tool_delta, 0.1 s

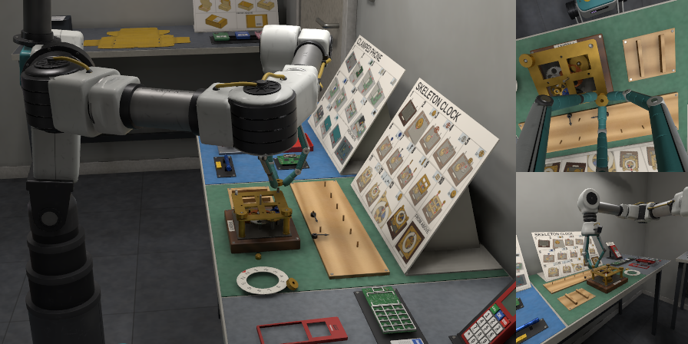R 42 587 1367, 0 100 0, 58 0 82, 17, tips 0 -16 198, 13 8 199, -11 7 198. Camera 683, 0 38 92, 100 1 0

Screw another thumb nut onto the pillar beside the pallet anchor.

R500501503500500500485t500509497i488493495m511493496
